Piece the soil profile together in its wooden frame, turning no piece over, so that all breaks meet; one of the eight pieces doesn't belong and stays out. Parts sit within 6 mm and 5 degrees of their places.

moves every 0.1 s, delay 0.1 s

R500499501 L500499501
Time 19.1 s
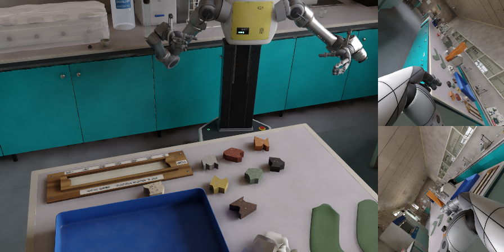C534 R500667685590501456456495410104t509490633i525612635m507613635r489613631e469734787 L666687670404508472471481594103t509510633i525388635m507387635r489387631e721715785

B501499500
B503495501
R499500501 B506491502
B508486503
B511481503
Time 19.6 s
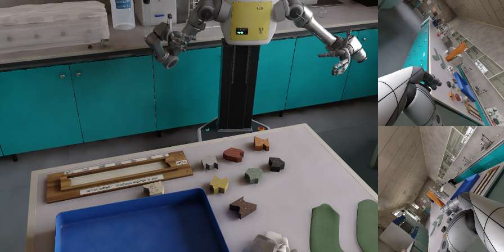C534 R497666682590501456456495410104t509490633i525612635m507613635r489613631e466733784 L663687668404508472471481594103t509510633i525388635m507387635r489387631e717714783

B514477504
B517472505
B520468506
B523464507
B525461507
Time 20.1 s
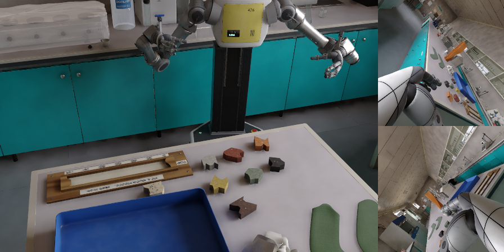C534 R484666670591501458458495409104t509490633i525612635m507613635r489613631e450733771 L650687659405508470469481593103t509510633i525388635m507387635r489387631e702714776

B526457508
B528453509
B531450509
B533447509
B534445510
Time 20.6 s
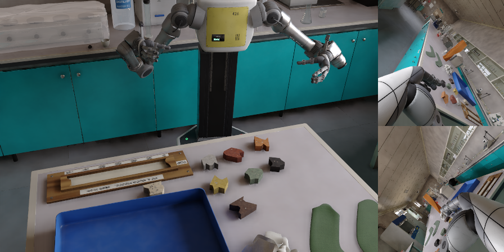C534 R463667650592501461461495408104t509490633i525612635m507613635r489613631e426733750 L629687644406508467466481592103t509510633i525388635m507387635r489387631e677714763

B536443511
B537442511
B538440511
B539438512
B539437512
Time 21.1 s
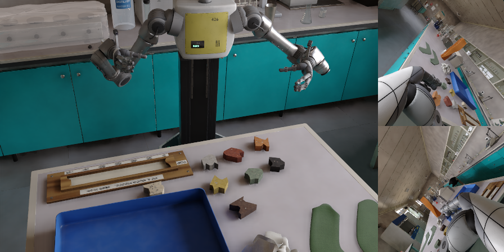C534 R441666626594501465465495407104t509490633i525612635m507613635r489613631e403733728 L607687627407508463462481591103t509510633i525388635m507387635r489387631e653714749

B539437511
B539437511
B539437512
B539438512
B539438512
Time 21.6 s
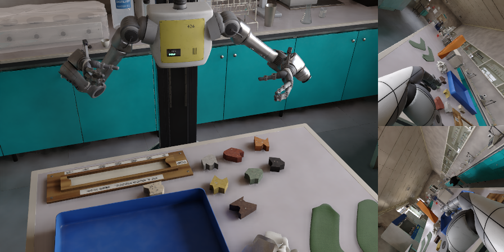C534 R412667594595501469469495405104t509490633i525612635m507613635r489613631e367733691 L578687603409508459458481589103t509510633i525388635m507387635r489387631e616714725

B537440511
B536441511
B535443510
B534446510
B533449510
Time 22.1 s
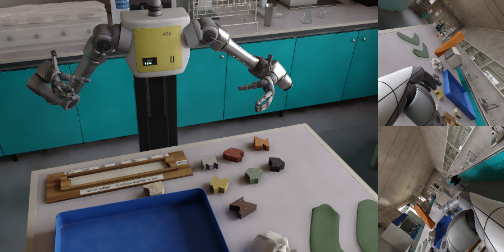C534 R389667567596501473473495404104t509490633i525612635m507613635r489613631e341733661 L555686582411508455454481587103t509510633i525388635m507387635r489387631e588714706

B531451509
B528454508
B526457508
B524461507
B522465506
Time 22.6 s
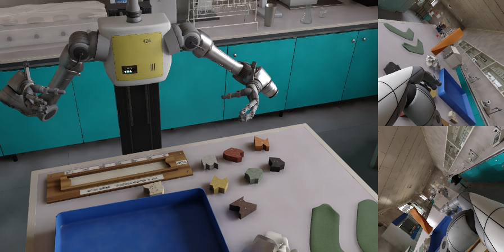C534 R373667545597501476476495403104t509490633i525612635m507613635r489613631e321733638 L538686565413508452452481585103t509510633i525388635m507387635r489387631e567714690

B519469506
B517473505
B514478504
B511482504
B508487503
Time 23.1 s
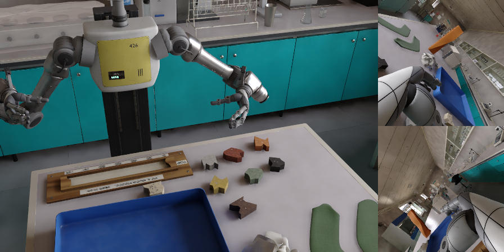C534 R364667531598501478478495403104t509490633i525612635m507613635r489613631e311733624 L529687555413508451450481585103t509510633i525388635m507387635r489387631e556714681

B505491501
hold
hold
hold
hold
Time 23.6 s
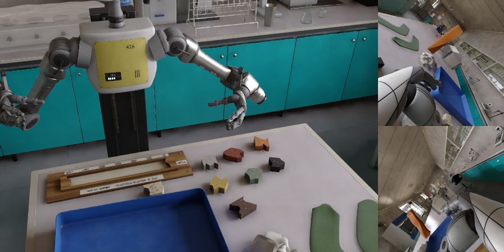C534 R362667530598501478478495403104t509490633i525612635m507613635r489613631e309733622 L527686554413508451450481585103t509510633i525388635m507387635r489387631e554714679

hold
hold
hold
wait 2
Ri498500500m499486499r500495501
Ri495500500m498458489r499471498
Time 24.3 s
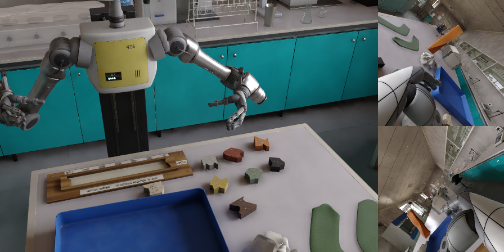C534 R363667530598501478478495403104t509490633i524612635m506609635r489612632e309733622 L527687554413508451450481585103t509510633i525388635m507387635r489387631e554714679

Ri493500500m499440463r499437474
Ri494500499m501453449r501439447
Rm502478459r505467447
Rm501495481r502494470
Rm501499494r499498491
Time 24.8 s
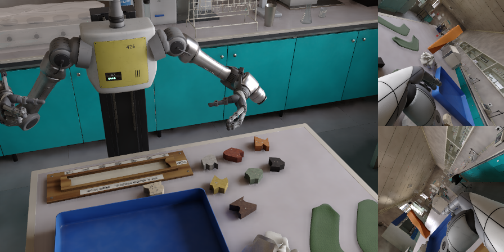C534 R363667530598501478478495403071t509490633i517608636m507547582r489544576e309733622 L527687554413508451450481585103t509510633i525388635m507387635r489387631e554714679

Rm500500498r500499495
hold
Li498500500m499513500r500505501
Li495500500m498542489r499529498
Li493500500m499560463r499563474
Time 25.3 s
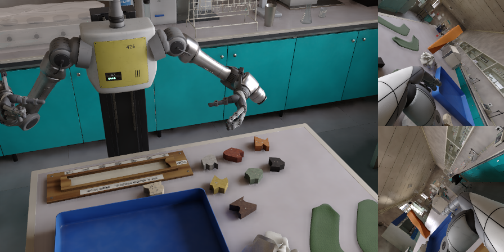C534 R363667530598501478478495403071t509490633i517608636m507547580r489543571e309733622 L527687554413508451450481585097t509510633i523388635m505405634r488397632e554714679

Li494500500m501548448r501561447
Lm502522459r505533447
Lm501505481r502506469
Lm501500495r499501489
Lm500500498r500501495
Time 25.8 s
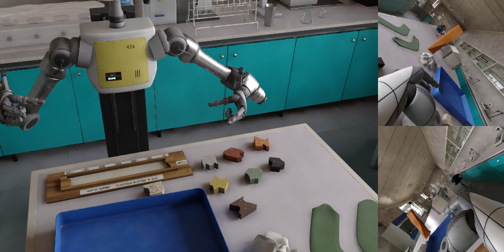C534 R363667530598501478478495403071t509490633i517608636m507547580r489543571e309733622 L527687554413508451450481585073t509510633i517388634m507453582r489455575e554714679

R504501499500499501500t501505501i499500500 L499500501500499499500t501495501i500507501r500501497
R516506494501497505500t501507501i499497500 L497503500502495496500t501493501i499509501
R529511488503496509500i500494500 L495507499504491492500i499508501
R541516484504494513500t501504500i500498500 L492510500507487489500t501496500i500505500e521463513
R548519481503492516500t500503500i500498500 L491511500508485487500t500497500i500503500e519466506
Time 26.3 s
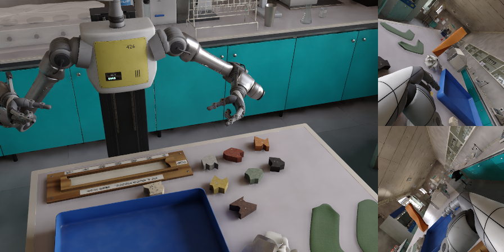C534 R375672525598513485485496401061t510497634i516602636m507547580r489543571e305730612 L526690553422520441438482576061t510503634i516398635m507453580r489457571e559705683

R550520480503492516500t501503500i500498500 L491511499509485487500t500497500e511485494
R550521480503493517500t500501500i500499500 L492510498510485488500t500499500i500502500
R550521480502493517500t500514501i500488501m500500498r500500498e507483443 L493511498511483489500t500493501i500508501m500500499r500500499
R550520480501492517500t500501500i500500499m500500501r501500500e515484442 L493511497511483489500t500499500i500499500m500500501r500499500
R551521480501492517500t500505500i501496500m500499500r500500499e520483443 L492511497512483490500i500497500m500500501r500500501
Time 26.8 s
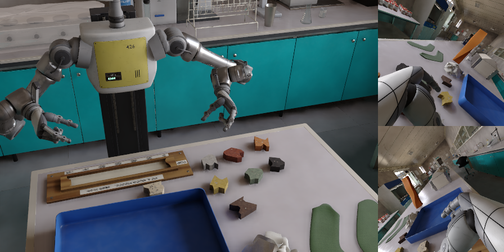C534 R402685514591542501502499400048t511507635i516595637m507547579r489543570e308722583 L522698551448546428415487552052t511497635i516404636m507453580r489456571e562706673

R549521481500492516500t499495499i500506499m500500501r500500501e524483447 L491511497513484491500t500501499r500500501
R544519483500493515500e526485454 L492511498513486492500i500499500
R540517485499494514500e528487459 L490510497513488494500m500500499e519471443
R543518484499493514500e533487460 L491511497514486495500e523455436
R547521482499493515500e539486460 L493513497515484494500e509468431
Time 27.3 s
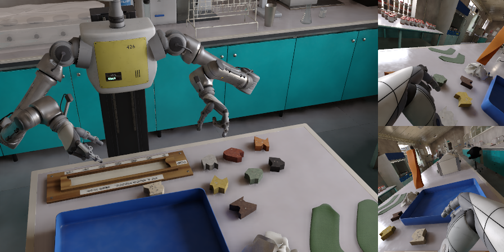C534 R424696506577563512514501401056t511502634i516600636m507547580r489543571e318716563 L520704549473564429404490527055t511498634i516399636m507453580r489456572e565703651

R544520483498493514500e538487465 L493512497514486495500e496485438
R535517487498494511500e532490474 L491510496512490497500e500468444
R530514491498495509500e529492480 L491509498511491498500e508436445
R529515490497496509500e530491482 L494508499512490498500e504422446
R533519488497495510500e534491482 L496510498513488499500e494430447
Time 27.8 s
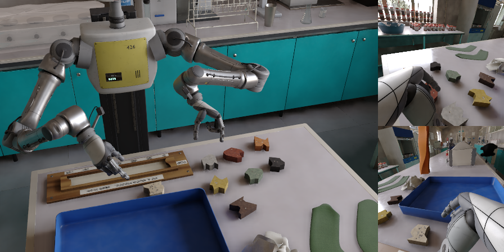C534 R445708497558579519527503404056t511502634i516601636m507547580r489543571e339709545 L517712547495580440400494500055t511498634i516400636m507453580r489456572e569674614

R534522488498494510500e535492484 L496512497513487500500e486448453
R526521491498496508500e528495490 L497512498512490500500e486471466
R516516495498498505500 L497509499509493500500e489487478
R507508500 L497504501e494496489
R501501501499500501500 Le499499497
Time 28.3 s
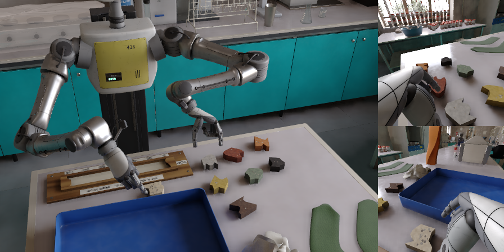C534 R457718493546586521533505406056t511502634i516601636m507547580r489543571e351707540 L516717547505588453402496483055t511498634i516400636m507453580r489456572e563659599

hold
hold
hold
hold
hold
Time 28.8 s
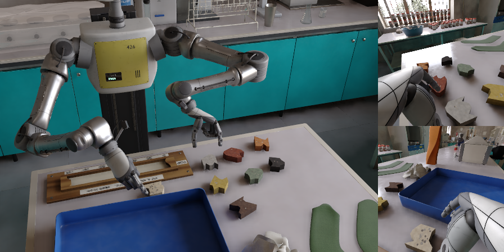C534 R457717493546587520533505406056t511502634i516601636m507547580r489543571e351706540 L516717547504588453402496483055t511498634i516400636m507453580r489456572e563659599

L498499502
hold
R499499501 L499499501
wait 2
R509503505t501503500i500497500
R522510510t501504500i500496500
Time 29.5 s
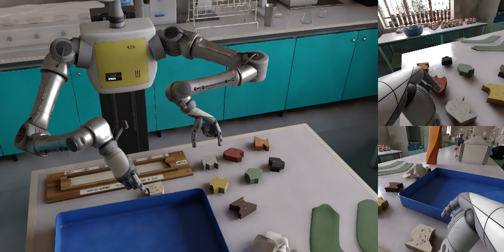C534 R457718493546587520533505406056t511502634i516601636m507547580r489543571e351706540 L516717547504588453402496483055t511498634i516400636m507453580r489456572e563659599

R525516511500499500500t501504500i500496500
R520519508t501504500i500496500
R511518505t501504500i500496500
R503516502t501504500i500496500e504511507
R499510501t501504500i500496500
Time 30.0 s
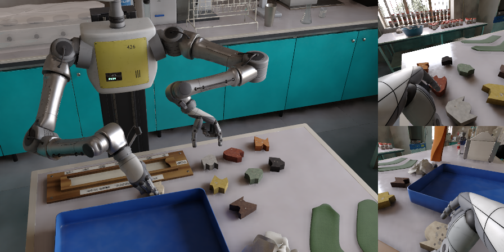C534 R467728496546587521534505406045t512509634i516593636m507547580r489543571e358711542 L516717547504588453402496483055t511498634i516400636m507453580r489456572e563659599

Rt501504500i500496500
Rt501504500i500496500
Ri500496500
Rt501503500i500495500
Ri500495500
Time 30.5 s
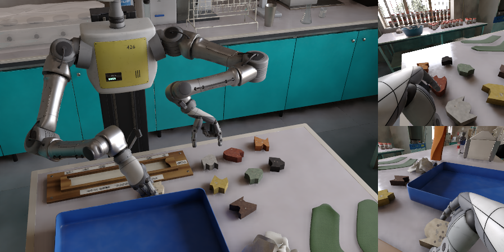C534 R467729496546587521534505406037t513514634i516587636m507547580r489543571e358712542 L516717547504588453402496483055t511498634i516400636m507453580r489456572e563659599

Ri500495500
Rt500497500i500495500
Rt500504500i501494499
Rt500513499i501487498m500500497r500500497
Rt502523497i502481496
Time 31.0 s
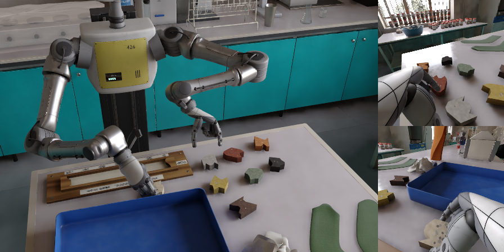C534 R467729496546587521534505406035t513514634i517582635m507547579r489543571e358712542 L516717547504588453402496483055t511498634i516400636m507453580r489456572e563659599

Rt502522497m500500496r500500497
Rt502523496i502479496m500500497r500500497 L499499500t500499500
Rt502523496m500500497r500500497 L501504491t501495500i500503500e497495495
Rt501523496m500500497r500500497 L504510478i500504500e495488490
Rt501522496i502478495m500500497r500501497 L504516475t501495500i500504500e493488487
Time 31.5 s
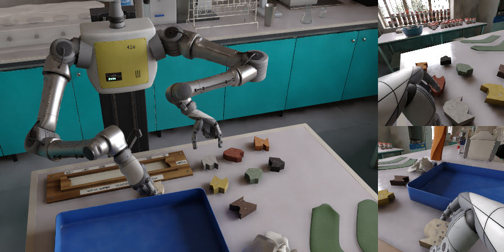C534 R467729497546587521534505406033t513516634i516582635m507547574r489543565e358712542 L517720542504588453402496483050t511494634i516402636m507453580r489456572e562657596

Rt501522496m500500497r500501497 L503519481t501495500i500504500e493492488
Rt501522496m500500497r500501497 L501518490t501495500i500504500e494495490
Rt501522496m500500497 L500514497t501495500i500504500e494500493
Rt501522496m500501497r500501498 L499509501t501496500i500504500e498503497
Rt501522496 Lt501496501i500504500
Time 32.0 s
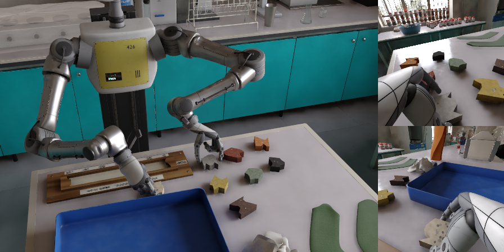C534 R467729496546587520534505406033t513516634i516582635m507547570r489545562e358712543 L518729536505588453402496483041t512488634i516407636m507453580r489456572e559655592

Rt501522496r500501499 Li500504500
Rt501522496r500501499 Lt500498500i500504500
Rt501522496 Lt500504500i500505500
Rt501522496 Li500505500
Rt501522496 Li500505500
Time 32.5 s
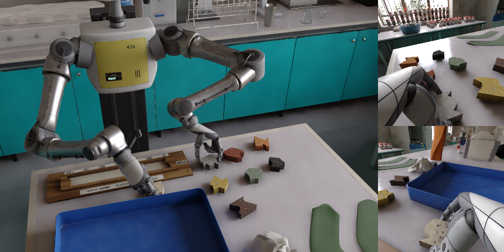C534 R467729496546587521534505406033t513516634i516582635m507548568r489546560e358712543 L517729536504588453402496483037t512487634i516414636m507453580r489456572e559655592

Rt501522496 Li500501500
Rt501522496 Lt500495499i500505499r500500499
Rt501522496 Lt500486499i501512498m500500497r500500497
Rt501522496 Lt501479497i502521496r500500497
Rt501522496 L499499501t501480497m500500496r500500497
Rt501522496 Lt501478497i502522496m500500497r500500497
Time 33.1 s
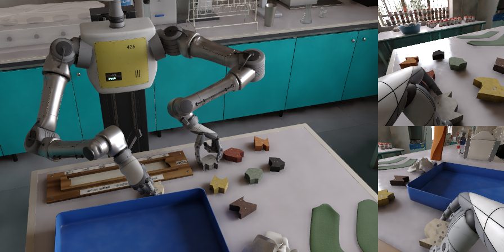C534 R467729496546587521534505406033t513516634i516582635m507548568r489546560e358712543 L518729536504588453402496483033t513486634i516419635m507453577r489456569e559655592

R498488501t501522496 Lt501478497i502522495m500500497r500500497
R495473502t501522496 Lt501478497m500500497r500500497
R478466505501501500500t501522496 Lt501478497m500500497r500499497
R458468509502501500500t500522496e469492499 Lt501478496i503521495m500500497r500499497
R444476510502501501500t500522496e458496506 Lt501477496m500500497r500499497
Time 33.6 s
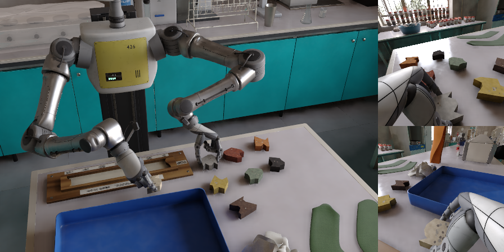C534 R461718498546586520532505406033t513516634i516582635m507548568r489546560e351707541 L518729536504588453402496483033t513486634i516420635m507453572r489456564e559655592

R438485511503501501500t500522496e452497511 Lt501477496m500500497r500499497
R437490511503501501500t500522496e450496515 Lt501478496m500499497
R436494512504501501500t500522496e449496520 Lt501478497r500499498
R436497512504501502500t500522496e449495524 Lt501478497m500499499r500499499
R436500512503501502500t500522496e450495528 Lt501478497
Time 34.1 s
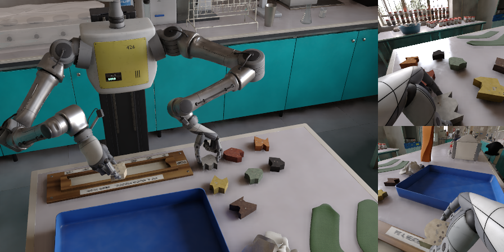C534 R428712504546586523529510405033t513516634i516582635m507548568r489546560e323705551 L517729536504588453402496483034t513486634i517420635m507452568r489454560e559655592

R440503512503501501500t500522496e454495531 Lt501478497
R446506511503501501500t500522496e460496531 Lt501478496
R458509508503501501500t500522496 Lt501478496
R471511505t500522496 Lt501478497
R484508503t500522496 Lt501478497
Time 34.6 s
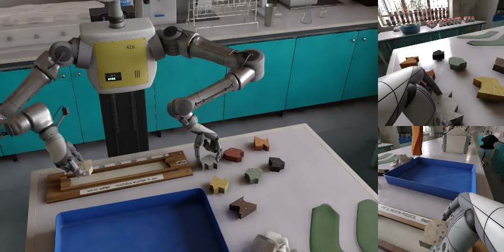C534 R402714509545586525527514405033t513516634i516582635m507548568r489546560e306704564 L517729536504588453402496483034t513486634i517420635m507452568r489454560e559655592

R494503502t500522496 Lt501478497
Rt500522496 Lt501478497
Rt499522496 Lt501478497
Rt499522496 Lt501478497
Rt499522496 Lt501478497
Rt499522496 Lt501478497
R501499502t499522496 Lt501478497
Rt499522496 Lt501478497
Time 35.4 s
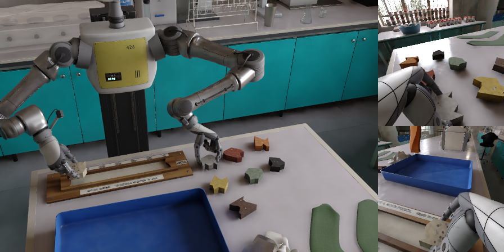C534 R398717509545586526527515405033t513516634i516582635m507548568r489546560e303704567 L517729536504588453402496483034t513486634i517420635m507452568r489454560e559655592

Rt499522496 Lt501478497
Rt499522496 Lt501478497
Rt499522496 Lt501478497
R500501501t499522496 Lt501478497
R501508500500499500500t499522496 Lt501478497
R501513500t499522496 Lt501478497
R500511502t499522496 Lt501478497
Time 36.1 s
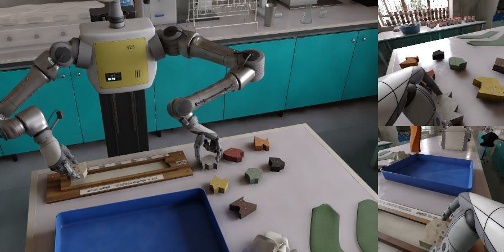C534 R398720509544586527528515405033t513516634i516582635m507548568r489546560e303705568 L517729536504588453402496483034t513486634i517420635m507452568r489454560e559655592

R499507503t499522496 Lt501478497
R499505503t499522496 Lt501478497
R500504501t498522496 Lt501478497
R501502499t498522496 Lt501478497
R501500498498500500500t498522496 Lt501478497
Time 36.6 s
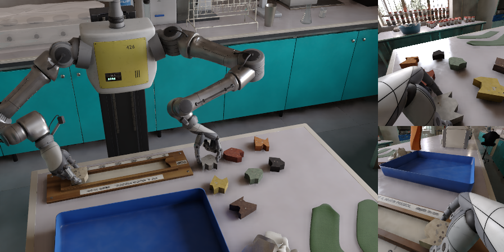C534 R398724510544586527528515405033t513516634i516582635m507548568r489546560e303706570 L517729536504588453402496483034t513486634i517420635m507452568r489454560e559655592

R499500501493500498500t498522496 Lt501478497
R498502503491500497500t498522496e496511516 Lt501478497
R496503503494500498500t498522496 Lt501478497
R495503503t498522496 Lt501478497
R494503501t498522496 Lt501478497
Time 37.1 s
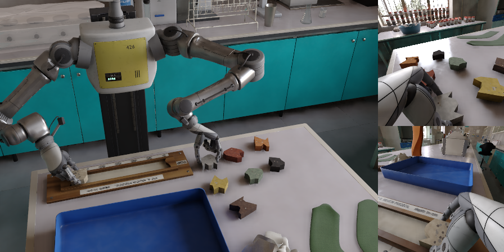C534 R397725509547587518528505404033t513516634i516582635m507548568r489546560e301709575 L517729536504588453402496483034t513486634i517420635m507452568r489454560e559655592

R495503500t498522496 Lt501478497
Rt498522496 Lt501478497
R498501501t498522496 Lt501478497
Rt498522496 Lt501478497
Rt498522496 Lt501478497
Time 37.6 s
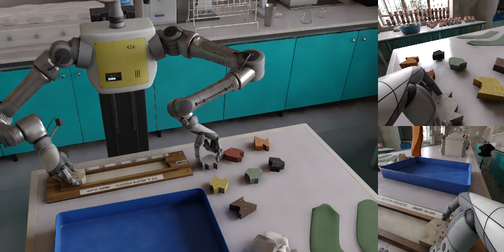C534 R395726509547586518528504404033t513516634i517582635m507548568r489546560e300709577 L517729536504588453402496483034t513486634i517420635m507452568r489454560e559655592

Rt498514498i501485498 L499495501t501477497
R499500501t499503500i500497500e501499498 L498482501t501478497e499483499
R499499502t500499500i500501500e501500498 L493471500500504501500t501478497e498469498
R499497502 L479469497500514501500t501478497e496470497
R500496501t500499500i500501500 L468474494500522501500t501478497
R500495501 L463481493500526502500t501478497
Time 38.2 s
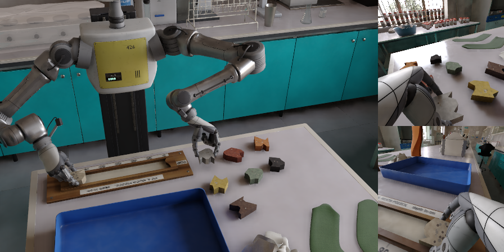C534 R395725509547587518528505404036t513514634i517585635m507548568r489546560e300709576 L511718535497588453400495497034t513486634i517420635m507452568r489454560e557644591

R500494501t499496500i500502500 L461487493500527503500t501478497
R500487501t499494500i500508500m500499504r500498504 L460491494500528502500t501478497
R500481501t499491500i500512500m500500506r500499506 L461493493500528502500t501478497e497500497
R500476501t499490500i500512500m500500506r500499506 L460495492501528503500t501478497e499503498
R501474501i500508500m500500507r500499506 L461497492501528503500t501478497e497502497
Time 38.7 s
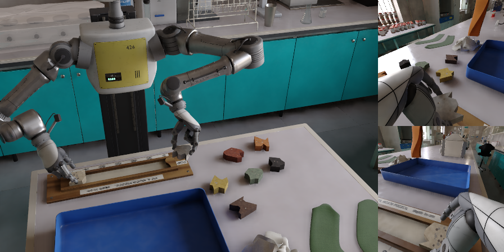C534 R395720509547587518528505404046t512508634i516592636m507547572r489545563e299706574 L491713532475588461409492541034t513486634i517420635m507452568r489454560e556641590

R501479502t500497500m500499506r500499505 L461498492501528502500t501478497
R501485501r500499504 L460499492501528502500t501478497
Rm500500502 L459501491501527503500t501478497
L460502491501527503500t501478497
R500499501 L464504492501525502500t501478497
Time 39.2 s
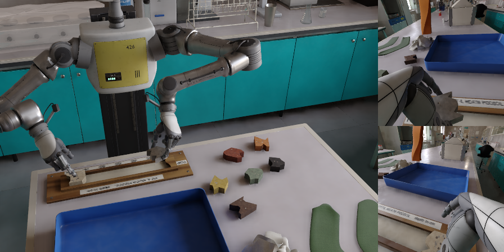C534 R395711509547587518528505404056t511502634i516600636m507547580r489544571e299702570 L465713527456588484445487583034t513486634i517420635m507452568r489454560e551642584

L469506493500521502500t501478497
L477508495500516502500t501478497
L486508498500510501500t501478497e492505492
R501499502 L494505500500505501500t501478497
L499501501t501478497
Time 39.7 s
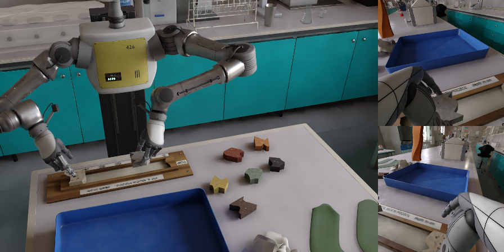C534 R395711509547586518528505404056t511502634i516600636m507547580r489544571e299702570 L452717525452588500473486595034t513486634i517420635m507452568r489454560e547644579

Lt501478497
Lt501478497
Lt501478497
Lt501478497
L501499501t501478497
L502499502t501478497
Lt501478497
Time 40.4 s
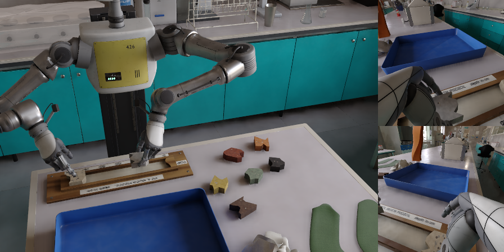C534 R395711509547586518528505404056t511502634i516600636m507547580r489544571e299702571 L452717525451587500473485595034t513486634i517420635m507452568r489454560e548644580

Lt501478497
Lt501478497
Lt501478497
L500504501500499500500t501478497
L501510500t501478497
L501511501500499500500t501478497
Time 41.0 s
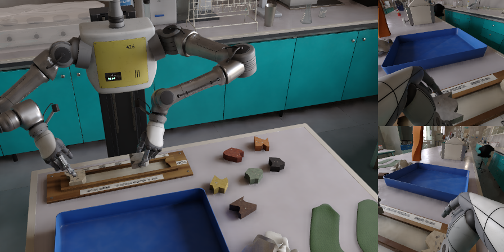C534 R395711509547586518528505404056t511502634i516600636m507547580r489544571e299702571 L452719525452587500473485595034t513486634i517420635m507452568r489454560e547646579

L500508503t501478497
L500506504t501478497
L501505503t501478497
L501503500t501478497
L501501498t501478497
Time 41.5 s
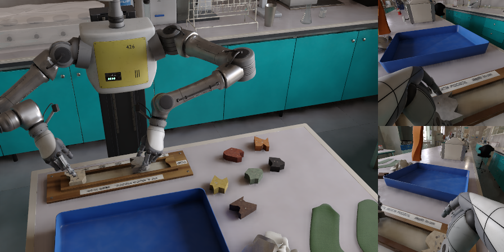C534 R395711509547586518528505404056t511502634i516600636m507547580r489544571e299702571 L452723525451587499472485595034t513486634i517420635m507452568r489454560e547648579

L501501499496500499500t501478497
L501502503491500497500t501478497
L500504505491499497500t501478497
L499505504t501477496
L499504503499500500500t501477497
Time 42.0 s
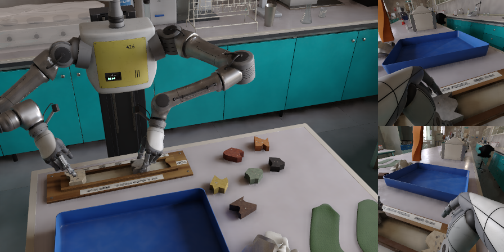C534 R395711509547586518528505404056t511502634i516600636m507547580r489544571e299702571 L452725525454588491471495596034t513486634i517420635m507452568r489454560e547651579

Lt501478497
Lt501478497
Lt501478497
L501500502t501480497i502519496
L501499502t500491500i501509499
Lt500501500i499500500
L500497501i500499500
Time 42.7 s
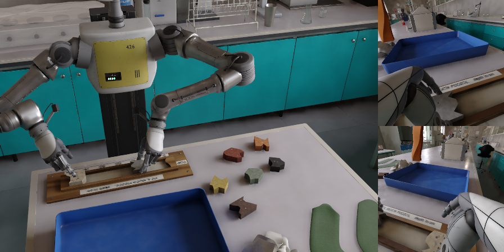C534 R395711509547586518528505404056t511502634i516600636m507547580r489544571e299702571 L452726525454588490471496596035t513486634i517418636m507452568r489454560e547652579

Lt500501500
L501496501t500501500
L501495501t500502500i500499500
L502486501t499504500i500494500m500501502r500501502
L505475499500500499500t499507500i500489500m500501506r500501505
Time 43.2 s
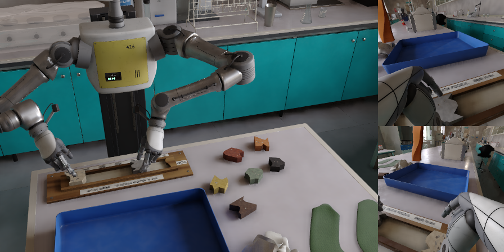C534 R395711509547586518528505404056t511502634i516600636m507547580r489544571e299702571 L453723525454588490471496596039t512489634i517415636m507452568r489454560e547650579

L518472491502498494500t499509500i500487500m500500506r500501506
L534476482503496488500t499509500i500488500m500500507r500501506
L544482475504496485500t499505500m500500506r500501505e498467504
L548488473505496484500t500501500m500501505r500501505e497473503
L549491473506495484500r500501503
